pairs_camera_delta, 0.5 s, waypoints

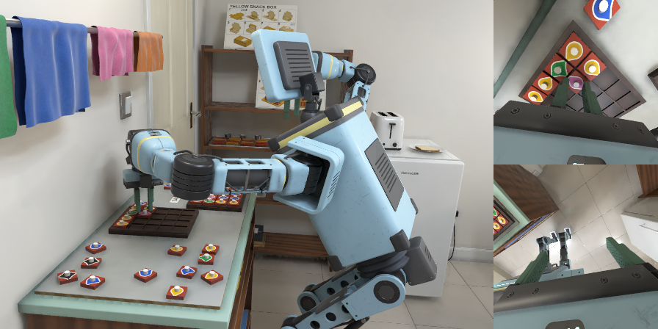R 186 -208 1738, -3 96 27, 43 -23 87, 110. L -315 131 1291, -3 96 27, 90 -9 42, 26. Base. Camera 1392, 3 -96 -27

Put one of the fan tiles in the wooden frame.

R: position x=+0 y=+0 z=+0 | L: position x=-9 y=+7 z=-105 rotation rx=+0.2 ry=-5.2 rz=-1.4 | base forward=+0 left=+0 turn_left=+0.0
